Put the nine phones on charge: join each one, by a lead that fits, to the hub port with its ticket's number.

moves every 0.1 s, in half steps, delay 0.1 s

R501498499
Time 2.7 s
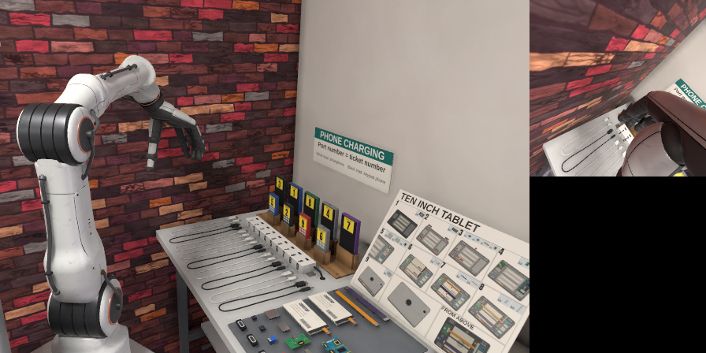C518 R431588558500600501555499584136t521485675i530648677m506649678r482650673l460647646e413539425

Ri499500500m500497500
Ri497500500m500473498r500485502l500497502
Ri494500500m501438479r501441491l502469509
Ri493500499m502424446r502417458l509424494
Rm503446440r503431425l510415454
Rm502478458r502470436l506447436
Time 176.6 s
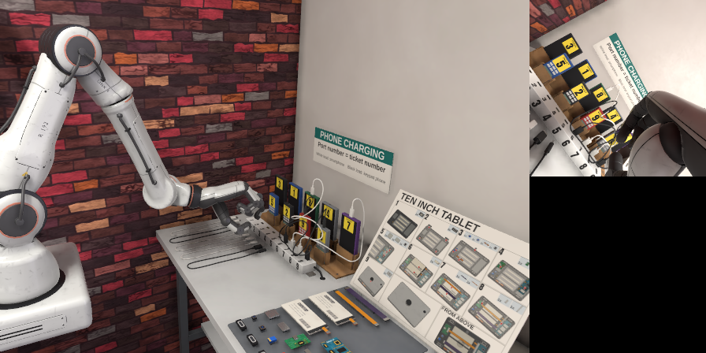C518 R494629534564577496570444545007t524546654i525588656m509562605r486557594l469556585e397507480

R487526521534544519500
R496528526534544518500t500502500i500497500
R500530527532544517500t500502499i500497499m500500499l501500499
R500528527532544517500t501511495i502489495m500500497r500501497l501500497
R500526525535544516500t500499500i500499500m500500501r500501500l501500500
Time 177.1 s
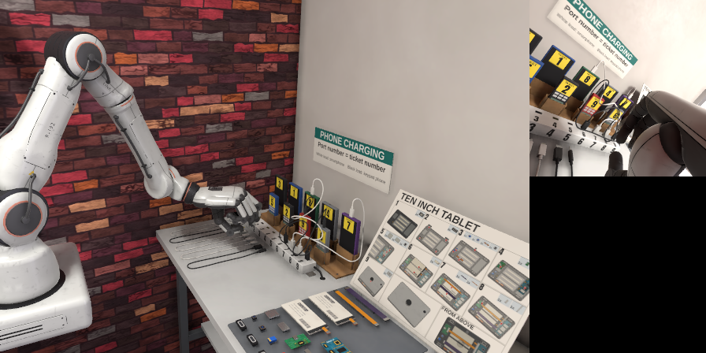C518 R491637539549587500587451499005t525548654i525586656m509562605r486557594l470556585e398511488

R501526523535544514500t501508497i502491496m500500499r500500498l500500499
R501526521534544513500t499497503i499503503m500500502r500500502l500500502
R501526521533544515500t500504499i500496499m500500499r500500499l500500499
R499524523533546515500t499496503i498505503m500501502r500500502l500500501
R499524521533546515500r500500501
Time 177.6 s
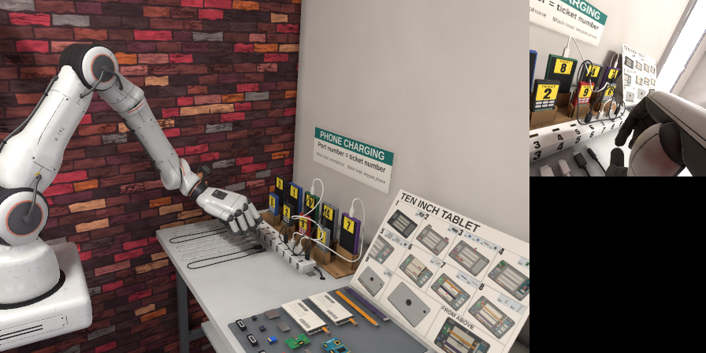C518 R490645547539591511581471449000t525553653i526580655m509561605r486557593l470556584e401518497

R499524521533544515500i499504502
R500526519533542515500
R499534515528536511500t500499500
R501542511518526508500
R501528504509514505500
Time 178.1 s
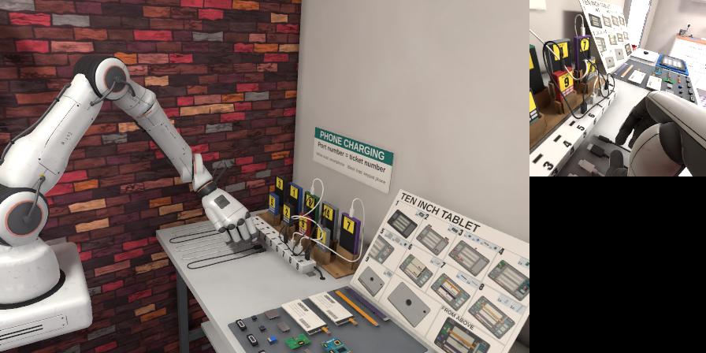C518 R490653554535590524555501417002t524550655i525583657m509562606r486557594l469556584e405524502

R501508498503504503500
hold
hold
hold
hold
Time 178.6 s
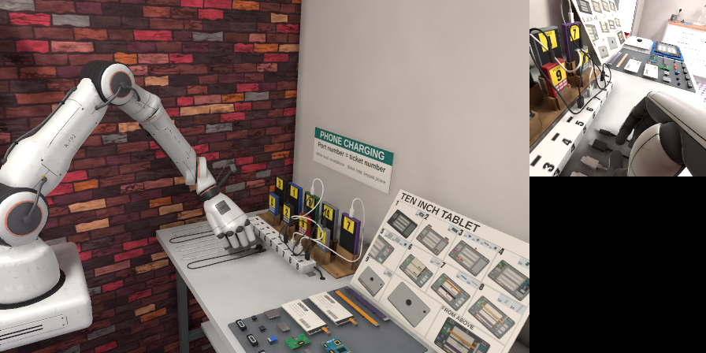C518 R490657555534590526550506413002t524550655i525584657m509562606r486557594l469556584e407527504

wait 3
R510512503500502500500
R519524506500504500500
R513528504
R504518499
R499508497
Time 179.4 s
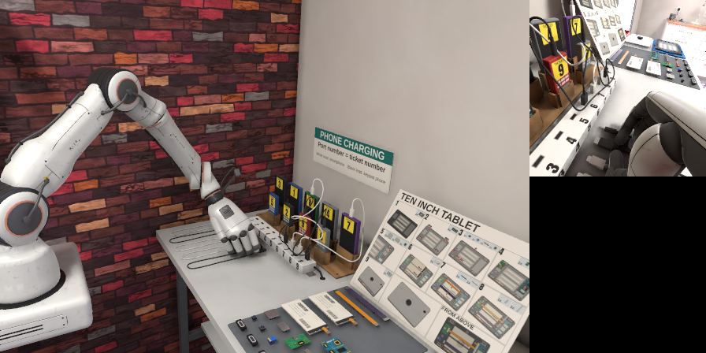C518 R493662556534591525548506413002t524550655i525583657m509562606r486557594l469556584e410531506

hold
hold
Rt500503500i500498500
Rt500505500i500495500
Rt500505500
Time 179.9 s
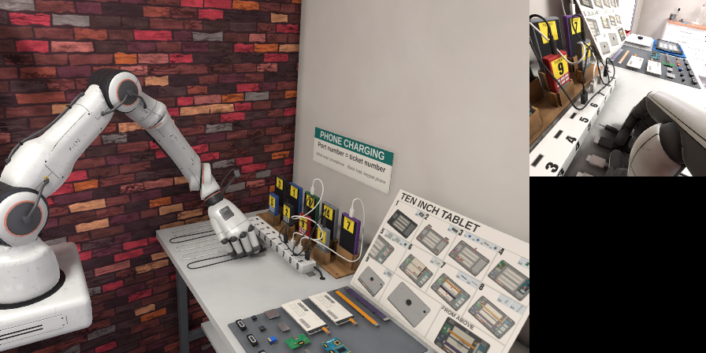C518 R493662556535590525548506413000t524551655i526582656m509562606r486557594l469556584e410531507

Rt500504500i500496500
Rt500503500i500496500
Rt500503500i500496500
Rt500504500i501496500
Rt500499500i500499500
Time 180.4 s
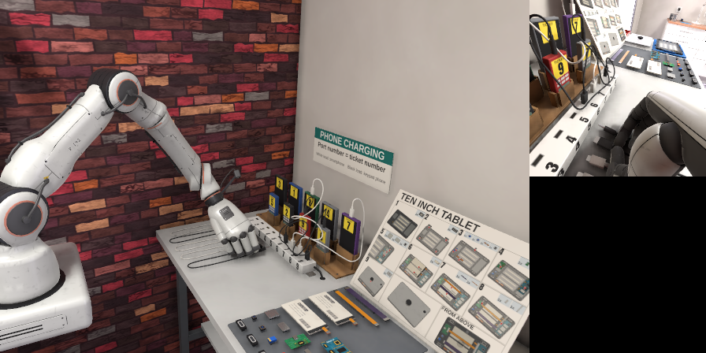C518 R493662556535590525548506413000t524557655i526577657m509562606r486557594l469556584e410531507

Rt501503498i501496498m500500498r500500498l501500499
Rt501504497i501495497m500500496r500500496l501500497
Rt501505498m500499495r500500496l501500496
Rt501506498i501495498m500500495r500500496l500500496
Rt501507497i501494497m500500495r500501496l500501497
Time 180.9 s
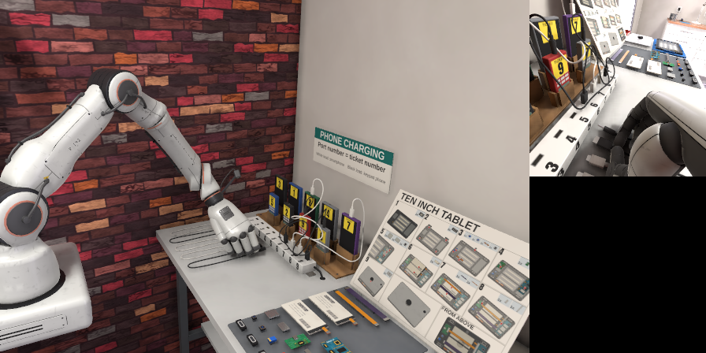C518 R493662556534590525548506413000t525556655i527576656m509562601r486557590l470556581e410531507

Ri501493497m500500496l500501497
R499498497t501508496m500500496r499501497l500501497
R499490497
R499478497t501509496i501492496m500501497r499501497l500501498
R499464497t501507497i501494497m500501496r500501497l501501497
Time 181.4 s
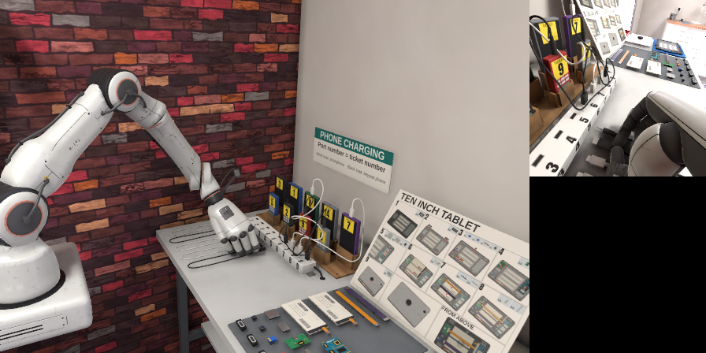C518 R493660556534590525548506413000t524557655i527576657m509562594r486558585l469558576e409530506

R499458497t501506497i501495497r500501496
R499472497m500501497r500501497l500501497
R501488498m500501498r500502498
R501498498t501507496i501493496r500502498
Rt501506497i501494497m500500499
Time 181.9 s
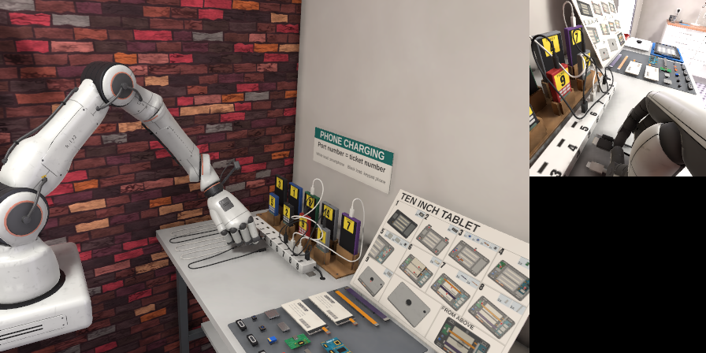C518 R493655556534590525548506413000t524557655i527576657m509564590r486560580l469559573e408527504

R493492496
R470456482501496498500
R445418467499490496500
R433398461499486496500
R435398462502486494500t501508496i501493496
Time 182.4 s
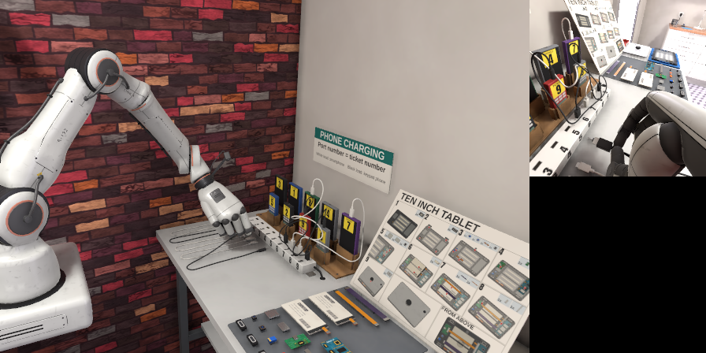C518 R483640551535589528554504416000t524557655i527576657m510564589r486561580l469559572e398515494

R444396465504486493500t501509495i501492495
R452388467507486492500t502510495i502491495
R463382473510488489500t502511494i502489494
R474382477511488487500t502513493
R479378481511488485500
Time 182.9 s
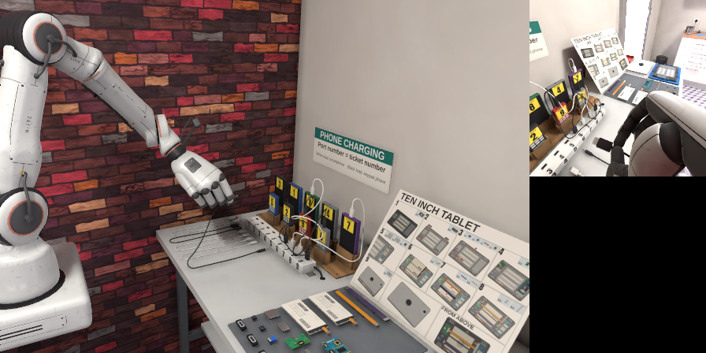C518 R472613544539584538564505423000t524557655i526576657m510564589r486561580l469559572e383502472

R485378482513488481500
R490376484508482475500
R497378484501476471500
R502380486493474464500
R508382488486472460500
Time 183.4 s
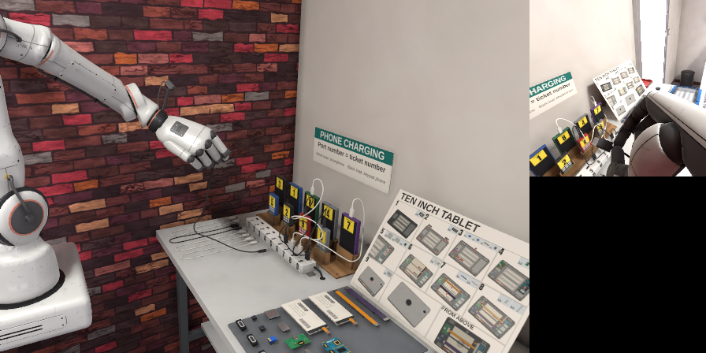C518 R470580541549572550576493436000t524557655i526576657m510564589r486561580l469559572e369498446

R512394489480472458500
R514404490475474454500
R513418492471476455500
R513430492468480456500
R513442492466482457500
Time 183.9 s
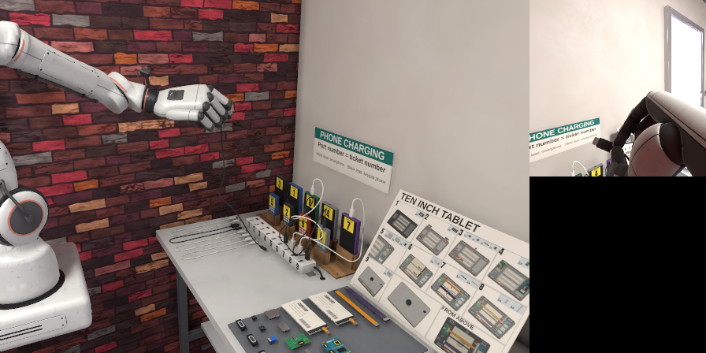C518 R473553538563561548578449463000t524557655i526576657m510564589r486561580l469559572e361500431

R511450491463484458500
R511458491461486458500
R509464490461486460500
R509470490460488462500
R509474490458490461500
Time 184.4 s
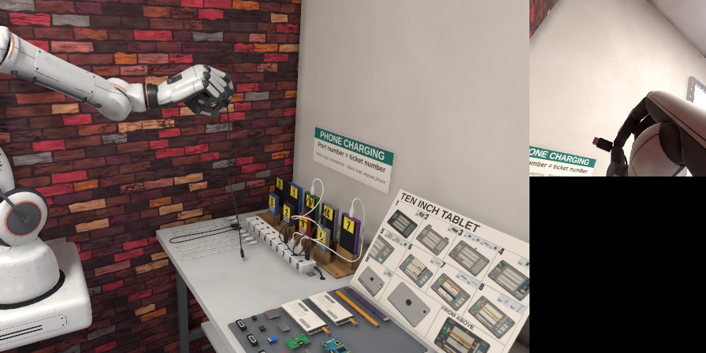C518 R477540535578551537555417498000t524557655i526576657m510564589r486561580l469559572e356501428

R509480490458492461500
R509482490457492463500
R509486490455492464500
R509486490457494465500
R508488490457494465500
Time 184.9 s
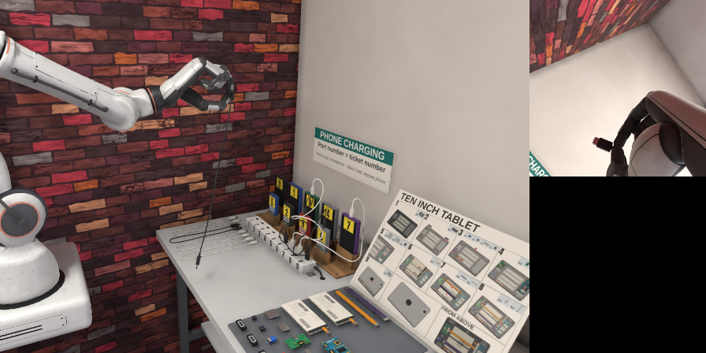C518 R480534532592531523519411542000t524557655i526576657m510564589r486561580l469559572e352502429

R508490490455494464500
R508490490455496464500
R509488492457496465500
R509492492457496465500
R509498492456496467500
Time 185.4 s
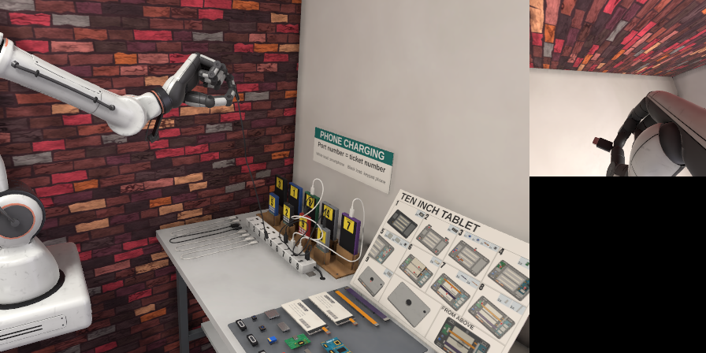C518 R482530530598510518493433574000t524557655i526576657m510564589r486561580l469559572e349502432

R511510493453496470500
R514526496452496474500
R518558502452494480500
R523586507455494489500
R535602516463494498500
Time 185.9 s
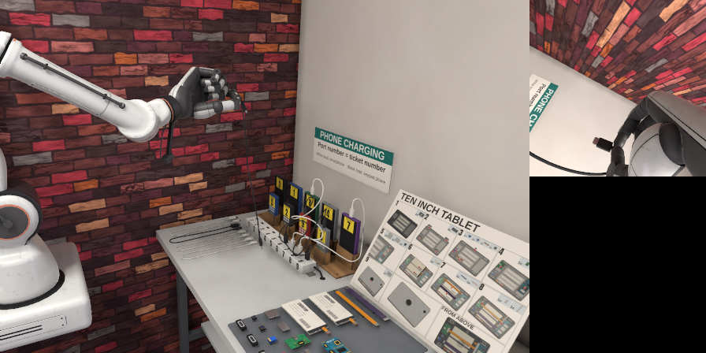C518 R486541530597494522477479595000t524557655i526576657m510564589r486561580l469559572e352500439

R546604526469492505500
R562598535476494509500
R572588538482496511500
R570588542486494512500
R560592541487494513500
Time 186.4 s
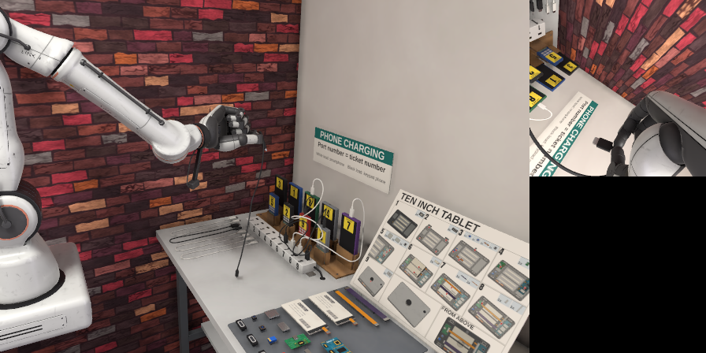C518 R501565539596504527473498596000t524557655i526576657m510564589r486561580l469559572e372498450

R546602538489494513500
R531606535491496514500
R515610530491496516500
R508612528492496516500
R503612528492494516500
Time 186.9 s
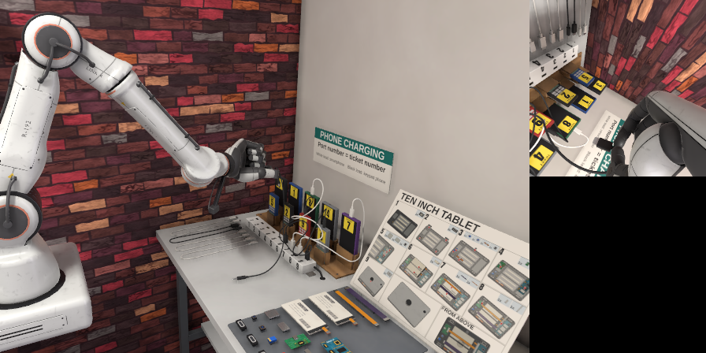C518 R512599550593520530468504595000t524557655i526576657m510564589r486561580l469559572e401505466

R500614532492494516500
R495612536493494515500
R494608538493494515500
R507594536494496511500
R521578532498496506500
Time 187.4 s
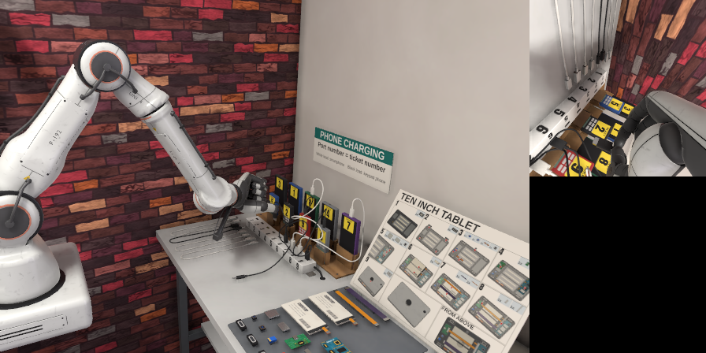C518 R512627559589533533463507593000t524557655i526576657m510564589r486561580l469559572e415514476

R529560526
R532540519
R520516511
hold
Rt502511494i502490494
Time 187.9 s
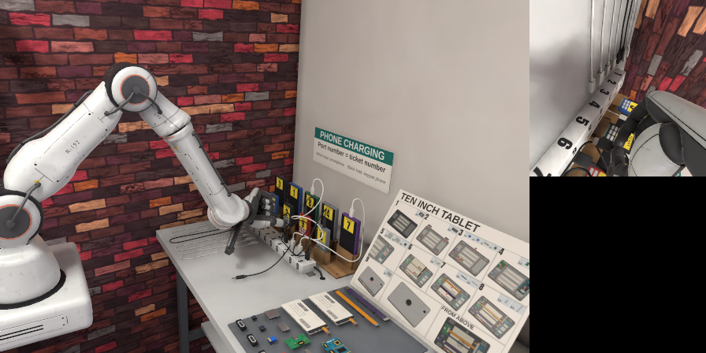C518 R519640565588534534462507592000t524557655i526576657m510564589r486561580l469559572e426526483

Rt501507497i501493497m500500499r499501499
Rt501506497i501495497
hold
Ri501494497
R499498497499502502500
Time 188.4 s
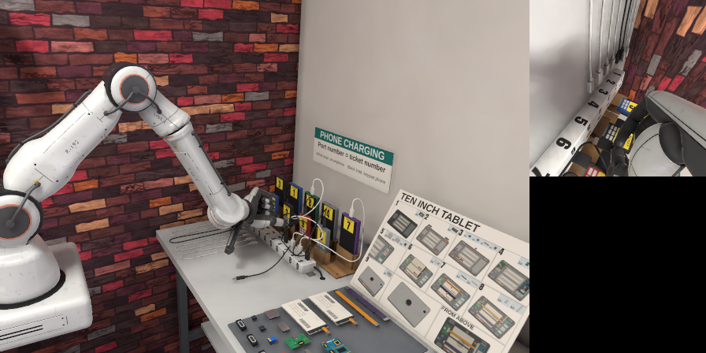C518 R518640565588535534462507592000t524557655i526576657m510564588r485561579l468559572e426526483

R497504497503506505500
R494508498506512506500
R494510498506512506500
R496508499507510504500t501507496i501493496m500500501
R496506499t501507497i501494497
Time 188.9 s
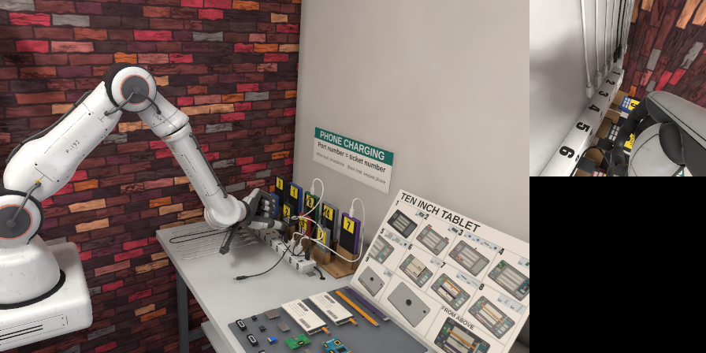C518 R518642564588538528469501595000t524557655i526576657m510564588r485561579l468559572e426526484

R498504499t501506497
R499502497500500500500
R499502497
hold
Rt501507496i501493496
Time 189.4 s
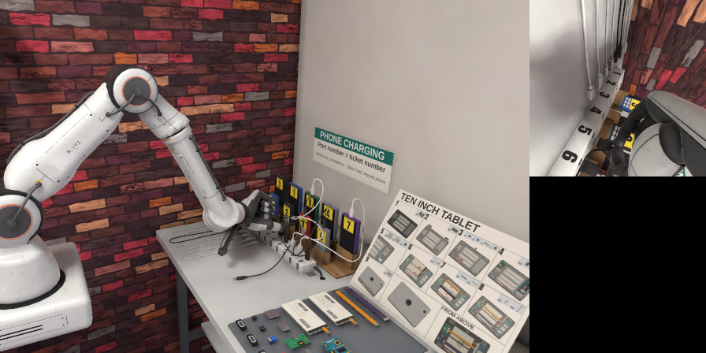C518 R517643565588538528470500595000t524557655i526576657m510564589r485561579l468559572e426527485

Rt501509496i501492496
Rt502510495i502491495
Rt502512494i502489494
R499502496t502513493i502488493
hold
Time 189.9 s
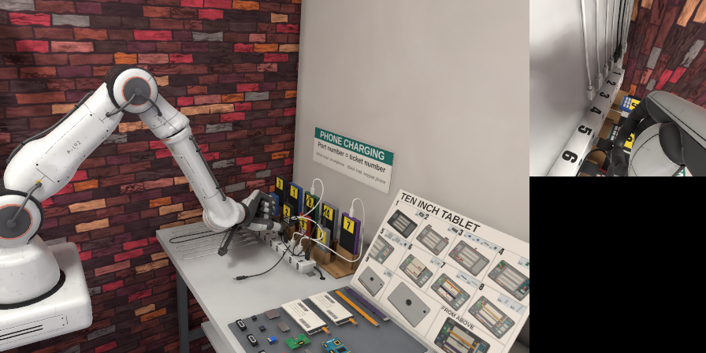C518 R518643565588538528470500595000t524557655i526576657m510564589r485561579l468559572e426527485

R497504495
hold
hold
R497504495
hold
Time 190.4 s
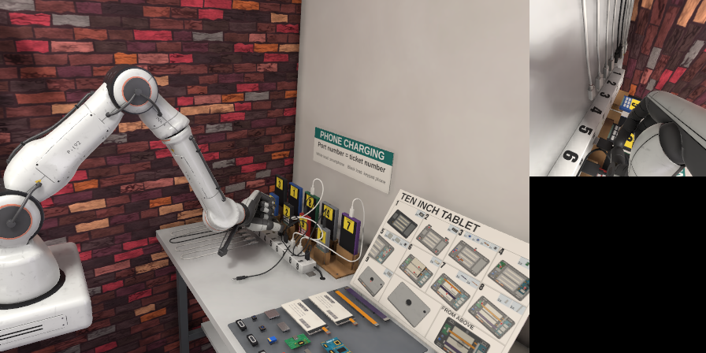C518 R517643564588538528470500595000t524557655i526576657m510564589r485561579l468559572e426527485

hold
hold
R497504497t503516491i503485491r500500501
R497506497t504525485i505477485m500500501l501500501
R497508497t505530480i506473480
R497510495i505472479r500500499l501500500
